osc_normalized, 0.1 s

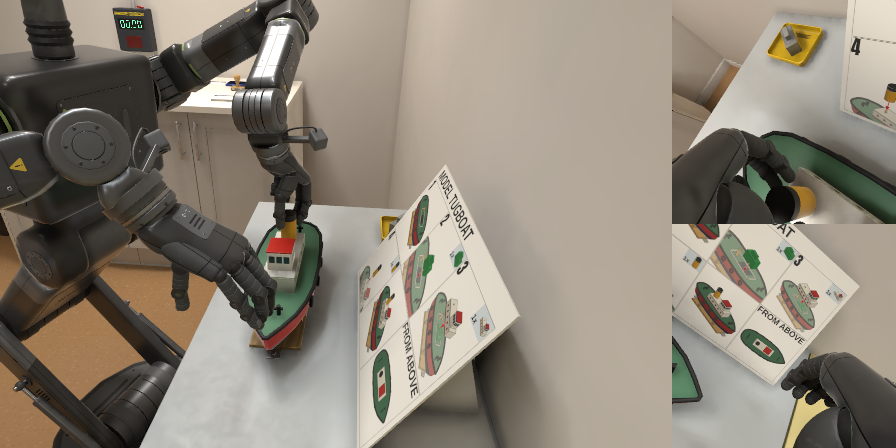R 473 -217 213, 0 0 -100, 95 32 0, 82, tips 15 -2 124, 21 95 125, 4 95 125, -12 96 122, -28 96 106. L 405 87 160, -3 -26 -96, -12 -96 26, 36, tips 15 -22 124, 24 -72 125, 6 -73 125, -10 -40 66, -22 -39 60. Base. Camera 734 -539 552, -30 82 -49, 93 37 3

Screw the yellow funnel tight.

[0.000, 0.000, 0.000, 0.000, 0.000, 0.000, -0.70, 0.000, 0.000, 0.000, 0.000, 0.000, 0.000, 0.000, 0.000, 0.000, 0.000, 0.000, 0.000, 0.000, 0.000, 0.000, 0.001, -0.004, 0.003, 0.001, 0.001, -0.019, 0.41, 0.000, -0.013, 0.000, 0.000, 0.013, 0.000, 0.000, 0.016, 0.000, 0.000, 0.000, 0.000, 0.000, 0.000, 0.000, 0.000, 0.000, 0.000]
